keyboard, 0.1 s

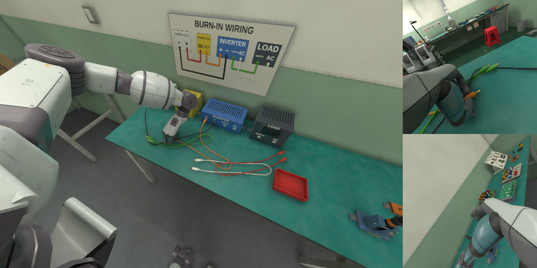R 590 321 -98, -2 19 98, 99 13 -1, 119, tips 21 -14 152, 30 130 154, 6 130 155. L -174 623 477, -15 99 8, 46 0 89, 1, tips 24 -44 133, 27 -76 134, 9 -54 93. Base. Head 26 51. Camera 623, 0 77 63, 100 0 0

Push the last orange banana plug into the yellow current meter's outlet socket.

L> x1 thumb 1 -7 -4 index 2 6 -4 middle 0 0 -1
